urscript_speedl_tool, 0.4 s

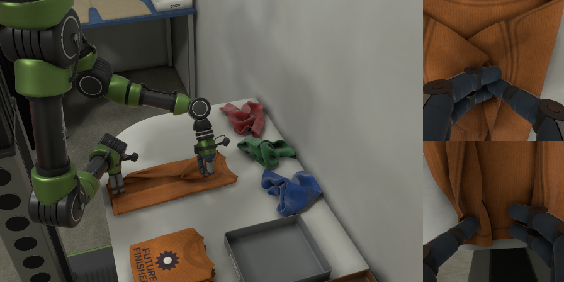R -314 1127 1080, 0 100 0, 33 0 -94, 32, tips 0 -25 145, 12 24 147, -12 24 146. L -11 1122 1139, 1 100 -1, 34 -1 -94, 0, tips 0 3 141, 12 -1 143, -12 -7 145. Base. Camera 1152, 0 65 76, 100 0 0

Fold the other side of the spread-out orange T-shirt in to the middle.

speedl(in_tool([0.000, 0.037, 0.001, 0.00, 0.00, 0.00]), a=5) # right
rq_move(191) # right
set_thumb([0.000, 0.000, 0.000]) # right
set_index([0.000, 0.000, 0.000]) # right
set_middle([0.000, 0.000, 0.000]) # right
speedl(in_tool([0.000, 0.000, 0.000, 0.00, 0.00, 0.00]), a=5) # left
rq_move(255) # left
set_thumb([0.000, 0.000, 0.000]) # left
set_index([0.000, 0.000, 0.000]) # left
set_middle([0.000, 0.000, 0.000]) # left
set_base([0.000, 0.000, 0.000])
